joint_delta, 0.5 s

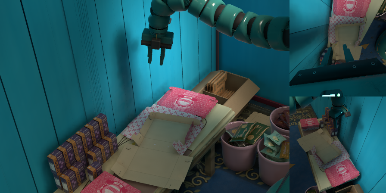R joints -50 20 27 12 28 -36 77, 744 -5 319, 13 6 -99, -89 -43 -14, 33. Torso joints 387. Camera -227 1183 1296, 53 -60 -60, -79 -61 -9

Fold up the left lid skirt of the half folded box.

R523553440446323544556495
